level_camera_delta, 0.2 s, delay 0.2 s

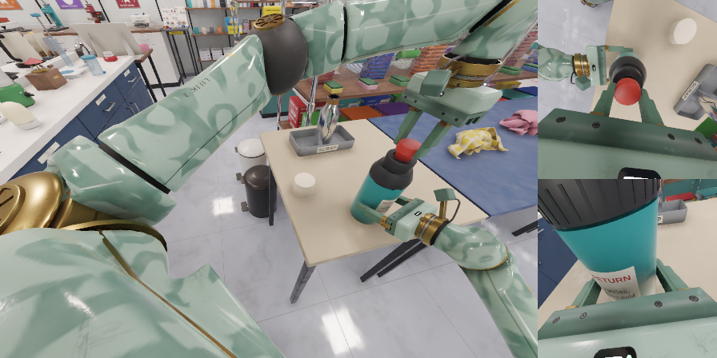R 289 401 304, -47 32 82, 87 -1 50, 85. L 291 217 305, -1 100 -1, -35 0 94, 40. Base. Camera 466, 0 72 69, 100 0 0

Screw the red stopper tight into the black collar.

R500500500500500500490 L500510500500500500490 B500500500
